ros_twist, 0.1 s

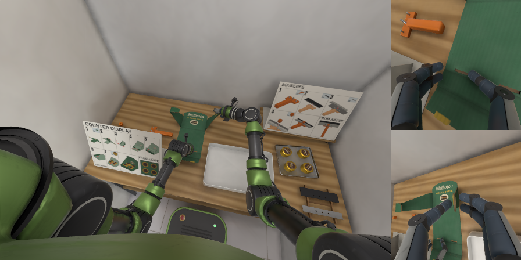R 681 -8 201, 52 34 -79, 3 -93 -38, 14, tips 0 -16 146, 12 15 147, -12 15 147. L 495 194 31, 35 44 -83, 25 -90 -37, 47, tips 0 32 145, 12 -32 147, -12 -32 147. Base. Head 12 58. Camera 100 15 922, 52 11 -85, 21 -98 0

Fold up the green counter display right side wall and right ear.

right_twist: {linear: {x: 0.000, y: 0.000, z: 0.000}, angular: {x: 0.00, y: 0.00, z: 0.00}}
right_gripper: {position: 0.003}
right_thumb: {thumb_x: 0.000, thumb_y: 0.015, thumb_z: 0.001}
right_index: {index_x: 0.000, index_y: -0.015, index_z: -0.001}
right_middle: {middle_x: 0.000, middle_y: -0.015, middle_z: -0.001}
left_twist: {linear: {x: 0.000, y: 0.000, z: 0.000}, angular: {x: 0.00, y: 0.00, z: 0.00}}
left_gripper: {position: 0.060}
left_thumb: {thumb_x: 0.000, thumb_y: 0.000, thumb_z: 0.000}
left_index: {index_x: 0.000, index_y: 0.000, index_z: 0.000}
left_middle: {middle_x: 0.000, middle_y: 0.000, middle_z: 0.000}
cmd_vel: {linear: {x: 0.000, y: 0.000}, angular: {z: 0.00}}
head: {pan: 0.00, tilt: 0.00}
